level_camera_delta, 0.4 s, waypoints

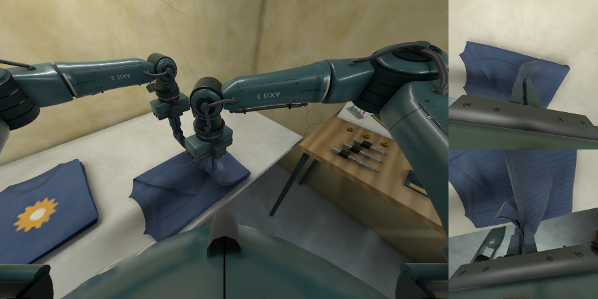R -38 344 266, -3 100 -3, 76 4 64, 6. L -175 344 436, -3 100 -2, 76 4 65, 4. Base. Head 0 46. Camera 1305, 0 72 70, 100 0 0

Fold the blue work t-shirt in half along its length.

R500500500500500500501 L500500500500500500497 B476528500 E500500
